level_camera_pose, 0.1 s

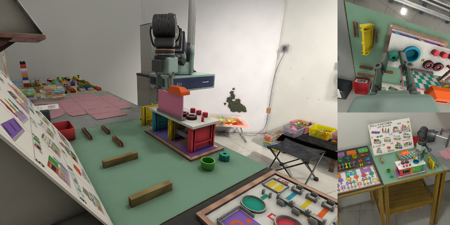R -12 148 683, 0 100 0, 79 0 -61, 31. Camera 269, 0 28 96, 100 -1 0
R497537421500600500579500439031

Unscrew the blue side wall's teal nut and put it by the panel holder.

R497537421500600500529500404031
